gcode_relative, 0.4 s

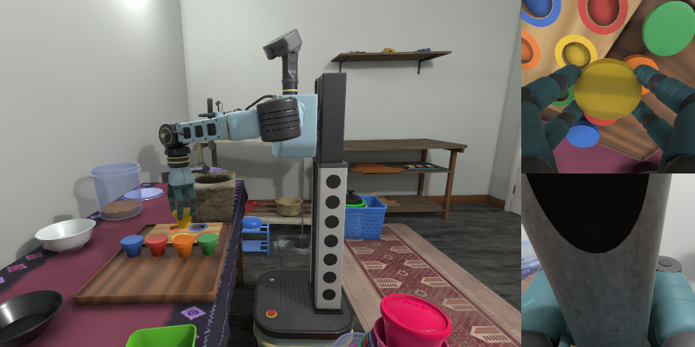R 523 -323 1078, 95 31 -5, 31 -95 0, 0, tips 19 12 115, 19 -17 84, -19 -20 80, -19 10 103. L 387 395 830, 0 1 -100, -59 81 1, 43, tips 19 29 131, 19 -30 131, -19 -29 131, -19 30 131. Base. Camera 118 1118 1106, 5 -97 -22, -100 -5 -2

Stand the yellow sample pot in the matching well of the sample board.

T1 G91 G1 X0.0 Y-0.4 Z-0.1
T2 G91 G1 X18.4 Y-25.0 Z-29.6 A-0.2 B0.0 C-8.6 S28.5
